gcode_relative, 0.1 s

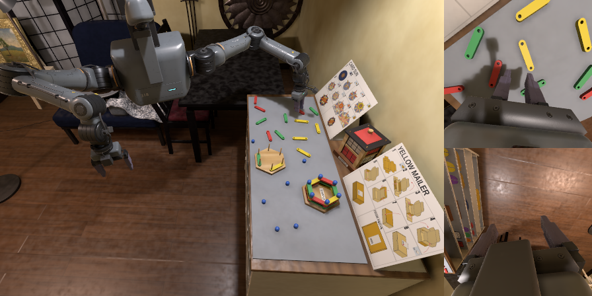R 463 -223 278, 0 0 -100, 0 -100 0, 94. L 155 769 80, 16 9 -98, 48 -88 0, 32. Base. Camera 1121 44 1011, -65 16 -75, 28 96 -4

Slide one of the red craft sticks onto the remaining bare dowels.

T2 G91 G1 X-13.0 Y11.2 Z-6.0 A0.2 B-0.4 C-3.0 S31.8
